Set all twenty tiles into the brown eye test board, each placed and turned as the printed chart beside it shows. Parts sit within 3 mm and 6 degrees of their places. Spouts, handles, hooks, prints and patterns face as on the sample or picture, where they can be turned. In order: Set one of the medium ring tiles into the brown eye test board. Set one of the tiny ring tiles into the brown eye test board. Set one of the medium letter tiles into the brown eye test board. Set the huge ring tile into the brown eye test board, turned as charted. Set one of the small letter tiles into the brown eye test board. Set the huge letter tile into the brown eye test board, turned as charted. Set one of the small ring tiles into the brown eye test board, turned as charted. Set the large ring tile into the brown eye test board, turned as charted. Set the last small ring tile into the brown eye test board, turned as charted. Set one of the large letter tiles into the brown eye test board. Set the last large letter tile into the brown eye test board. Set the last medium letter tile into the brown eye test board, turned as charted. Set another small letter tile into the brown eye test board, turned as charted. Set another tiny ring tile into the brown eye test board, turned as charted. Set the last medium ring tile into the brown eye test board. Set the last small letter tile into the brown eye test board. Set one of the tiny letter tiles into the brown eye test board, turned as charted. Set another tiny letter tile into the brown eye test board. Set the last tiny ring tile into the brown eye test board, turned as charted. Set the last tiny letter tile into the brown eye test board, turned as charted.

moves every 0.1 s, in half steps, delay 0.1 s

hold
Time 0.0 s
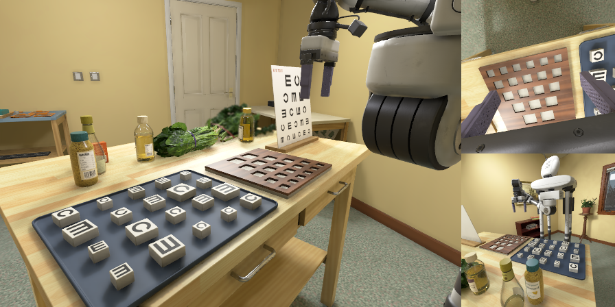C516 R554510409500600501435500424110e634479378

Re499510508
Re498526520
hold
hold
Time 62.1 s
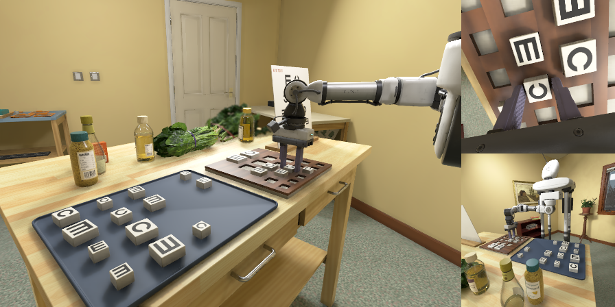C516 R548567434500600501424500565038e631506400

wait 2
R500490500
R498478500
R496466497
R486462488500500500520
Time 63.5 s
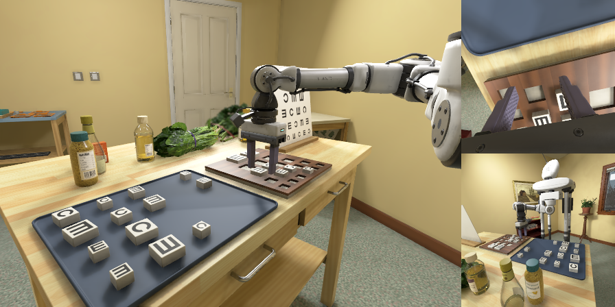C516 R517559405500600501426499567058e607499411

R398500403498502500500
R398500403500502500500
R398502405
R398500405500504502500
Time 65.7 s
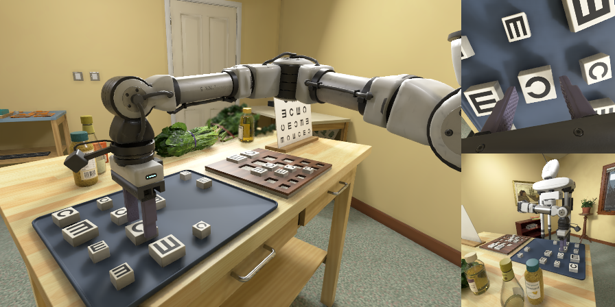C516 R461568352499600501429499571058e535501402

hold
R500500500
R500500502498500500460
R500500502498500500460
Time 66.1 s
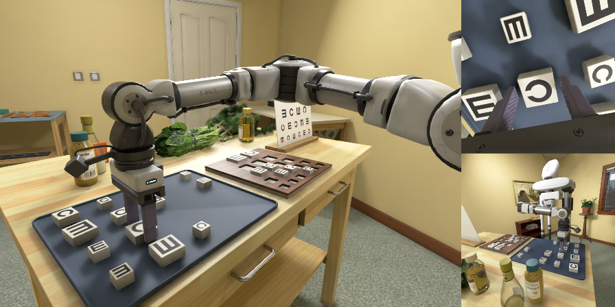C516 R461569352499600501429499571058e535501402

R500500500500500500460
R500498498500500500460
R500500500500500500490
R500500500500500500490
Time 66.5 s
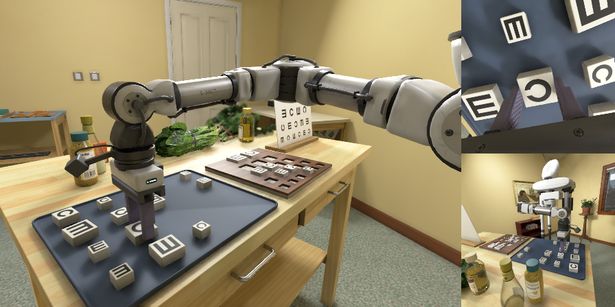C516 R461569352499600500429499571043e536501402

R500500500500500500490
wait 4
R500490500
R500480502500502500500
R505466511500506500500
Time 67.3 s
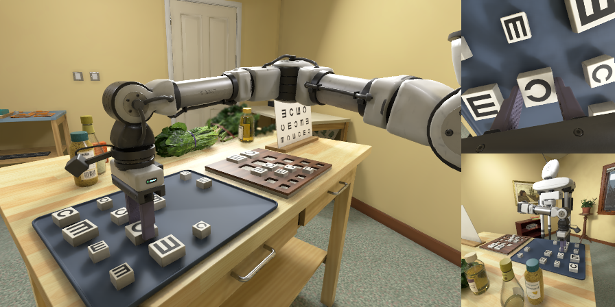C516 R461567352499600500429499571043e536500402

R515460524500512500500
R530460551500524500500
R547470573500536500500e572486532
R560484596500546500500e589494536
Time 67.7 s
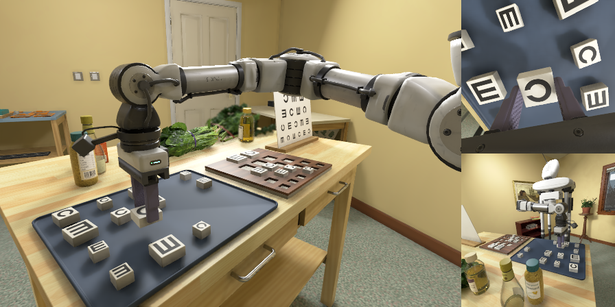C516 R465560359499600500438499579043e545496406

R567494607500552498500
R570500612500554498500
R570500612500554500500
R570500612502554500500
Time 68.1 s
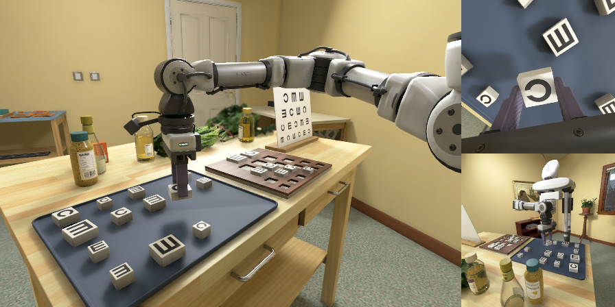C516 R478559380499600500470500595043e565496412

R570500612502556498500
R570500612500556498500
R570500612500556500500
R570500612500554500500
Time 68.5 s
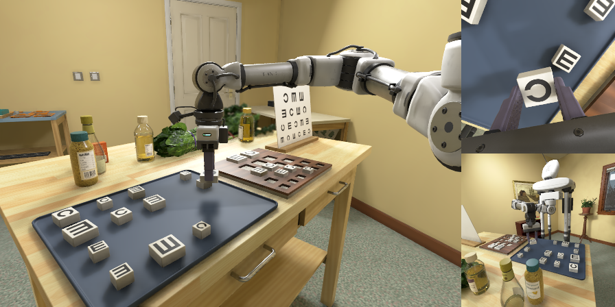C516 R492559403500600500508500600043e584494414

R568500613502554500500
R568502613500554500500
R567506609500554500500
R560510596500548500500
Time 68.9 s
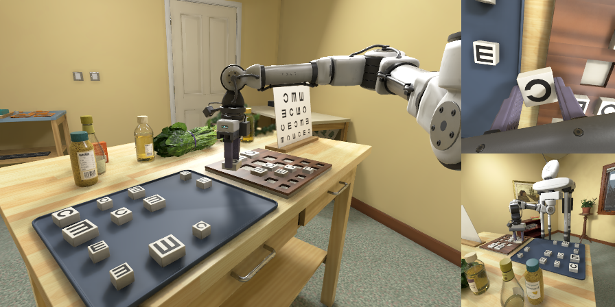C516 R504559423500600500540500592043e594494413

R547512577502538500500
R530510551502524500500
R517508528502512498500
hold
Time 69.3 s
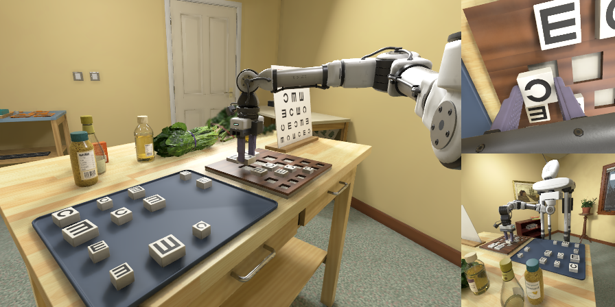C516 R515561439500600501564500577043e601495412

R500500502500502500500
hold
R500500500
hold
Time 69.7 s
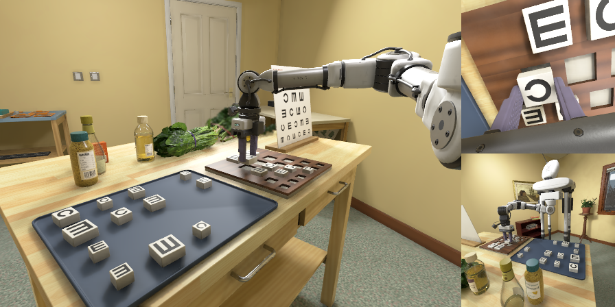C516 R515561440500600501565500576043e601495412

R500506500
R500514500
R500520500e500520504
R498520500e498520504
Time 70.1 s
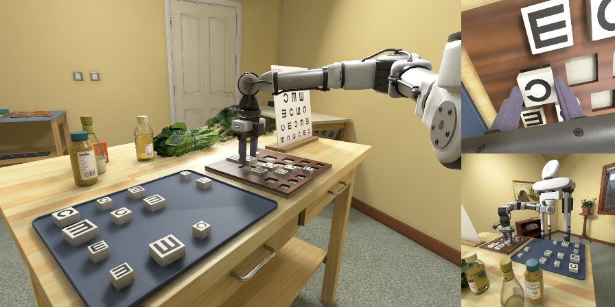C516 R515564440500600501565500576043e601497412

R498518500e498510502
R500516500e498508502
R500512500e502502500
Re500502500
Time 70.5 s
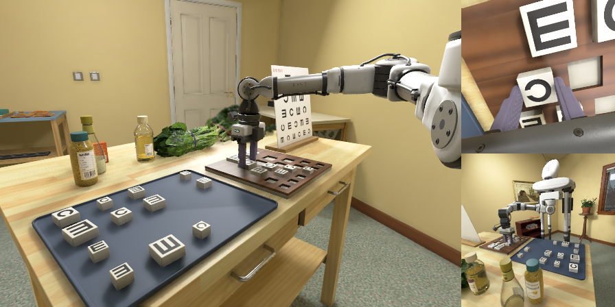C516 R515567440500600501565500576043e601499412

hold
hold
R500500500500498500510
R500500500500498500508
R500500500500500500500
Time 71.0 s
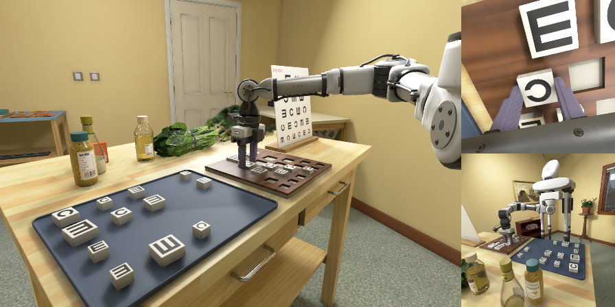C516 R515567440500600501565500576043e601499412

hold
hold
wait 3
R500488500
R500478498
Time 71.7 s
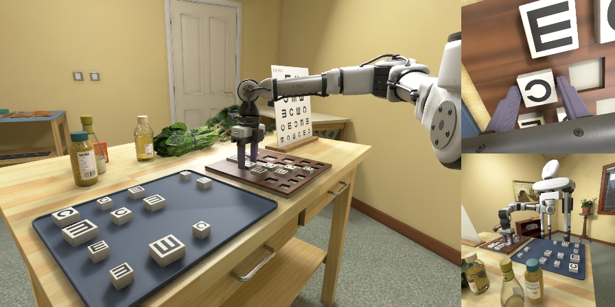C516 R515567440500600501565500576051e601499412

R495466495
R488464487500500500494
R470470467
R451484445500498500500
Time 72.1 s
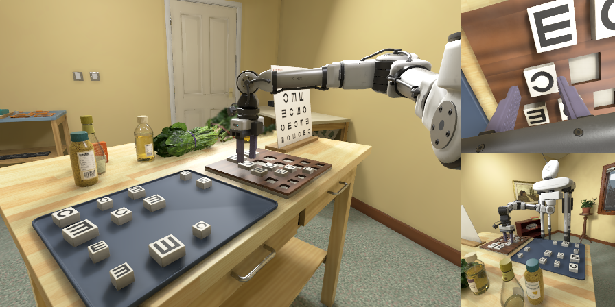C516 R513560437500600501565500576051e599495412

R428494424
R417498411
R410500402500498500500
R409500400
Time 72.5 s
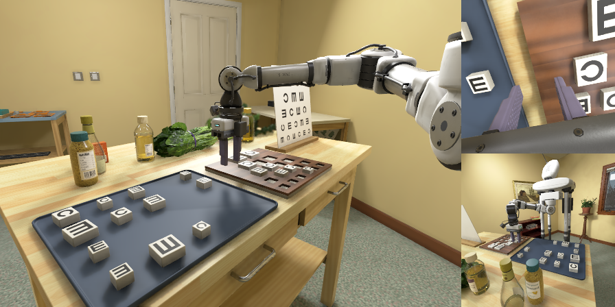C516 R497559420500600501564499577045e587493413

R407500400
R407500400500498500500
R407500400e398506490
R407500400
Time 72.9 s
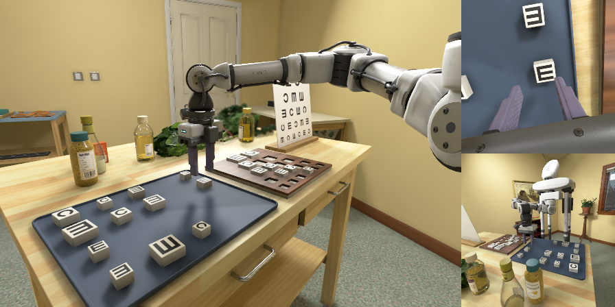C516 R478559400500600501563499578045e567493412

R410500402498498500500
R410500402
R410504402
R410506404500498502500
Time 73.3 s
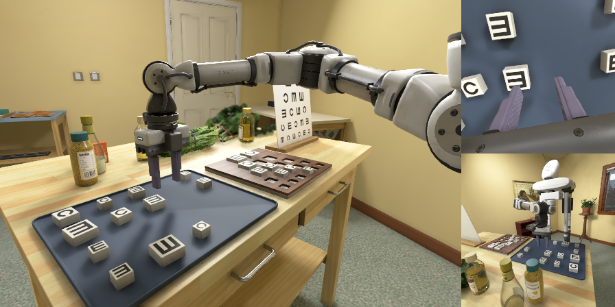C516 R462559383500600500562500578045e552493408

R421510415
R435510431
R459512457
R477508477
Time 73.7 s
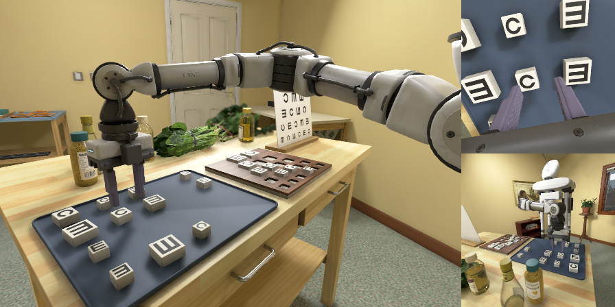C516 R447561366500600501562500579045e531495398

hold
R498500496
hold
hold
R500516502
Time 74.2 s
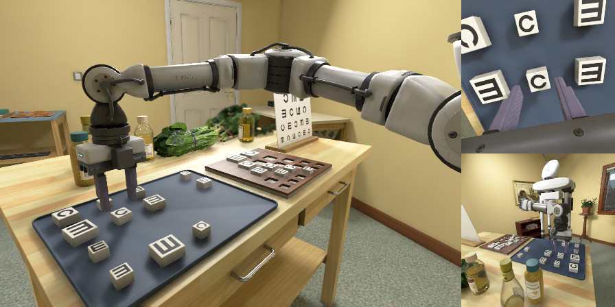C516 R446562365499600500562500579045e530496397

R500530502
R500536502
R500528500
R502516500
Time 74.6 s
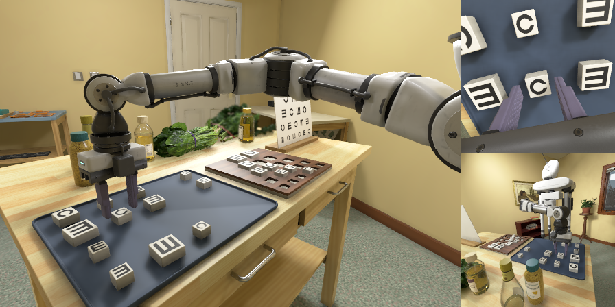C516 R446567365499600500562500579045e529499398

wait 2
R500500500500500500460
R500500500500500500460
R500500500500500500460
hold
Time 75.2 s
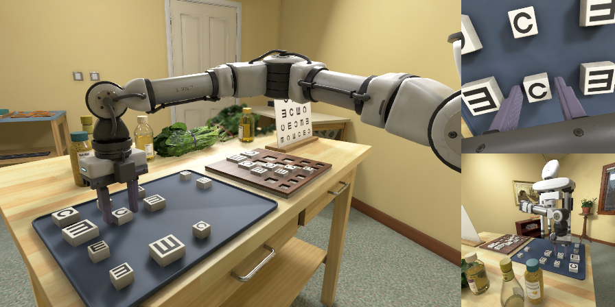C516 R446569365499600500562500579045e530499398

hold
R500500500500500500465
hold
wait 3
R498490500
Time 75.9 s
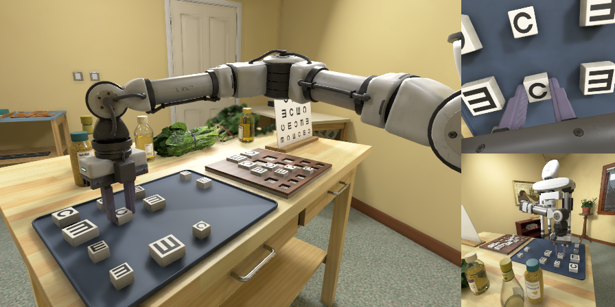C516 R446569365499600500562500579030e530499398

R500478502500498500500
R511464507500494500500
R528460515500486500500
R556462532500472500500
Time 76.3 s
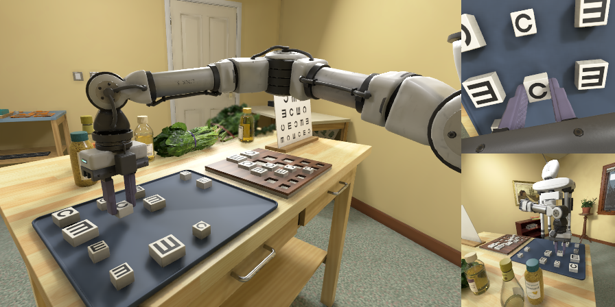C516 R448563366499600501558500581030e532496399

R582470547500458500500
R606484562500446498500
R617494569500440498500
R625500572500436498500
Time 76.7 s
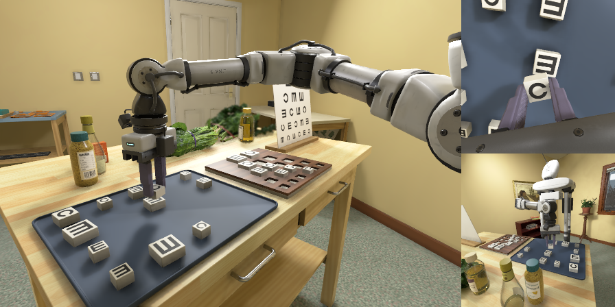C516 R467559378499600501527500596030e552493408

R625500572500434498500
R625500572500434498500
R625500572500436500500
R625502572500436500500e641522503
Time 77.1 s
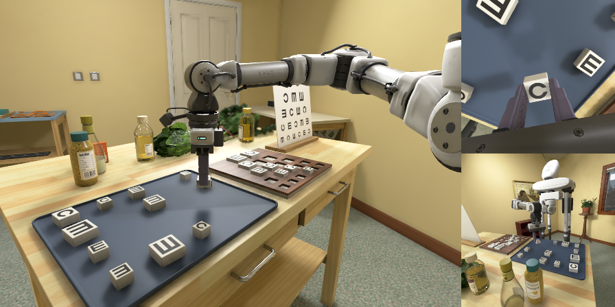C516 R492559392499600501483499598030e580495414

R625502572500434498500
R623504572500434498500
R619506570500436498500
R604508560500444500500
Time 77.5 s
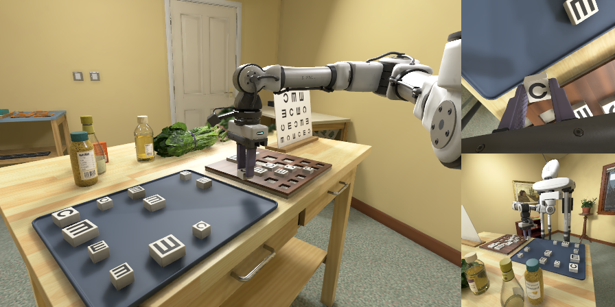C516 R517559407499600501442499581030e608499411

R586510548500454500500
R556510532500470498500
R530508519502484498500
hold
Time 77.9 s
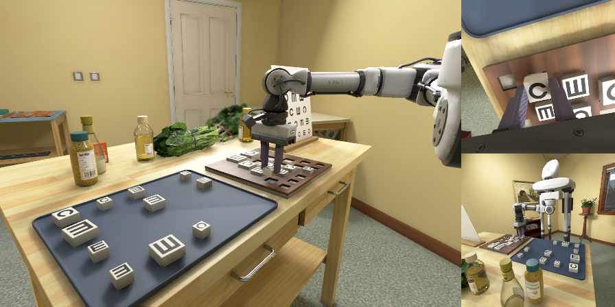C516 R530561414500600501425500566030e620502406

R502502502500498500500
hold
hold
R500510500
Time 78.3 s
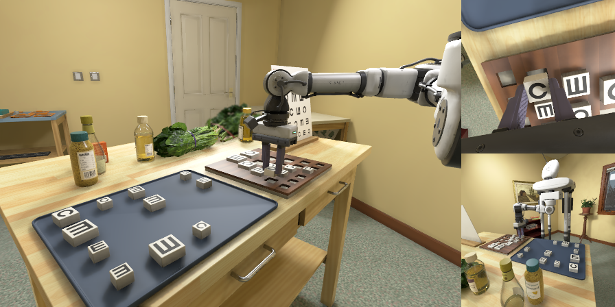C516 R530561414500600501424500565030e620502406

R500520500
R500524500
R498520500
R500516500
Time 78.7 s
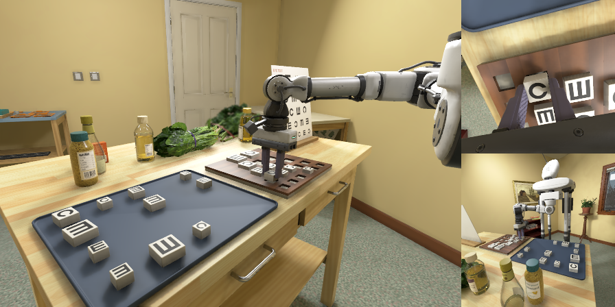C516 R530565414500600501424500565030e620504406

R500514500
R500510500
hold
hold
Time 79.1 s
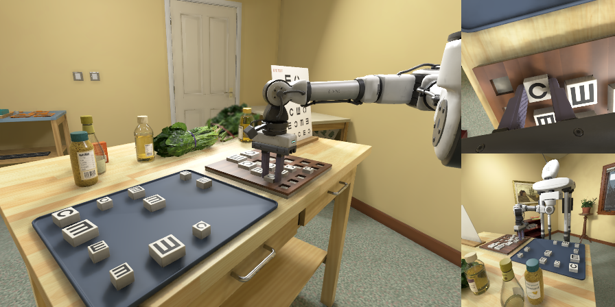C516 R530567414500600501424500565030e620505407

R500500500500502500510
R500500500500502500508
hold
hold
hold
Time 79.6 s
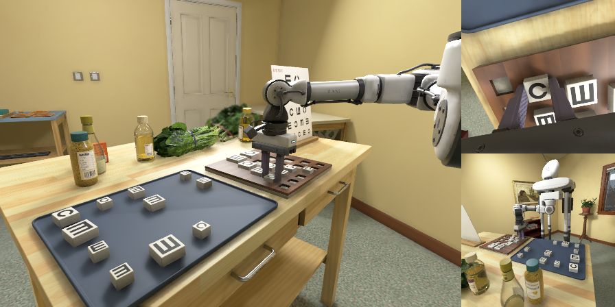C516 R530567414500600501425500566038e620505407

hold
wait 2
R500490500
R500478500
R496466497500502500500
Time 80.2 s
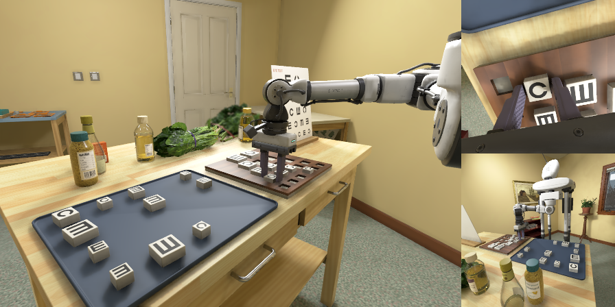C516 R530566414500600501425500566038e620504407

R485462490500506500520
R463470476500516500500
R439482461500526500500
R415494444500538500500
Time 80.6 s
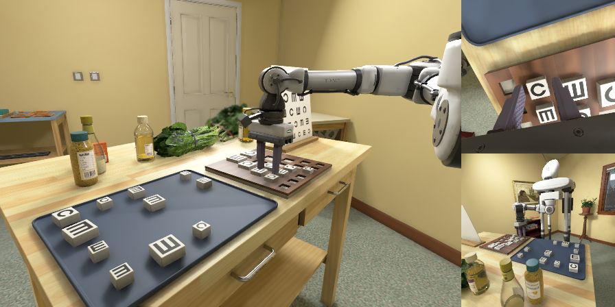C516 R524559410500600501432499573043e614500409

R397500434500544500500
R388502427500548500500
R387500427500550500500e371492519
R386498425500552500500
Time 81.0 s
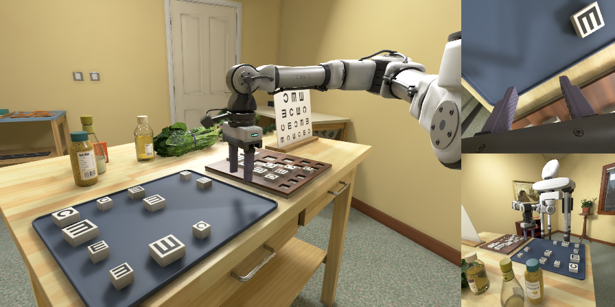C516 R502559396500600501458499591058e590497414

R386500425500552502500
R386500425500550502500
R387500427500550502500
R387500427500550500500
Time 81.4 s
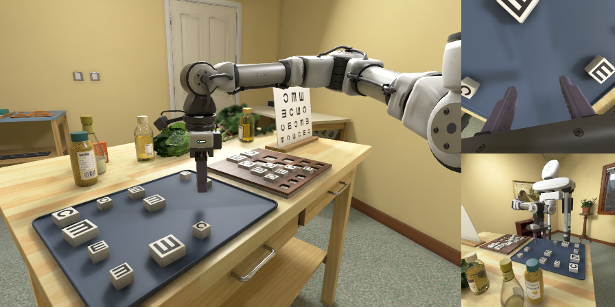C516 R479559381500600501492499600058e564495412

R387500427500550500500
R386500425500550502500
R386500425500550502500
R387502427500550502500
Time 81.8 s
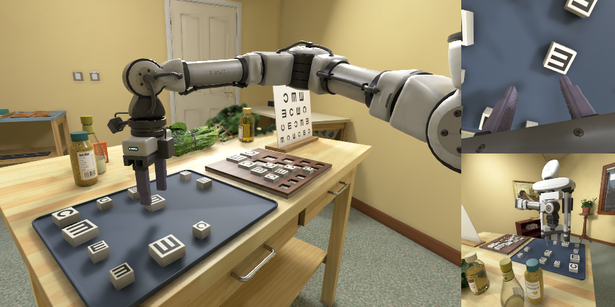C516 R457559365500600500526500596058e538494402

R391506429500548502500
R404510437500544502500
R421512449500536502500
R448512470500524500500
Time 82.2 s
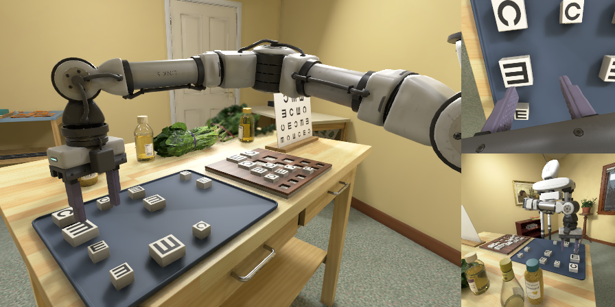C516 R437561352500600500554500584058e519496388

R472510485500512500500
R489506495
hold
hold
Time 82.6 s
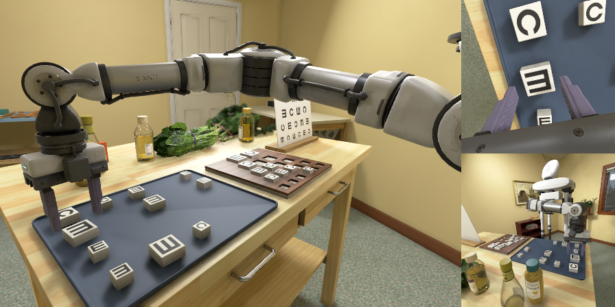C516 R433562350500600500558500581058e516497385

hold
R500514502
R500528502
R500534502
R500528500
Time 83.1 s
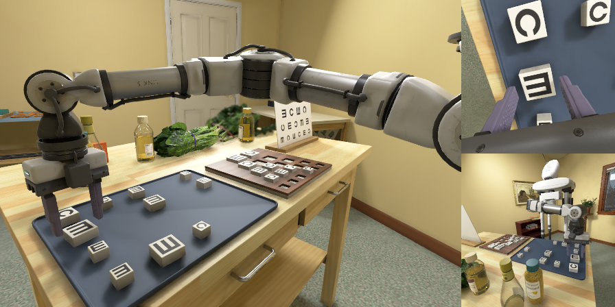C516 R433566350500600500558500581058e516499386

R500516500
hold
R500500500
R500500500500500502460
R500500500500500502460
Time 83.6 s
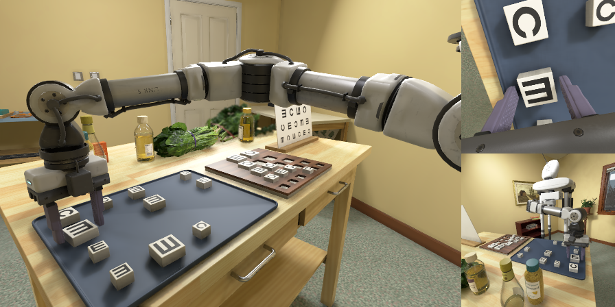C516 R433569350499600500558500581058e516500386

R500500500500500500460
hold
hold
R500500500500500500460
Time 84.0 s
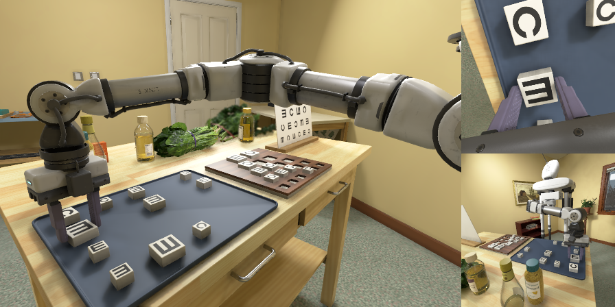C516 R433568350499600500558500581043e516500386

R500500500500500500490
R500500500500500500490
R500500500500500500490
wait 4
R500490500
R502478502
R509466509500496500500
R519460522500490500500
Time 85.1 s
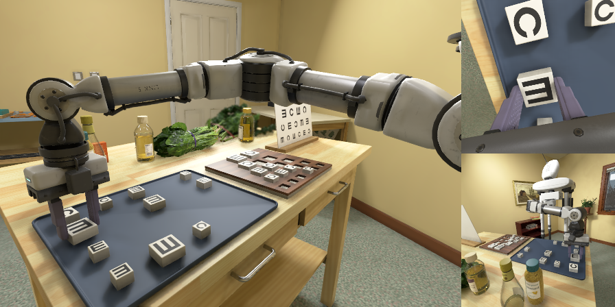C516 R434566351499600500558500581043e517498386

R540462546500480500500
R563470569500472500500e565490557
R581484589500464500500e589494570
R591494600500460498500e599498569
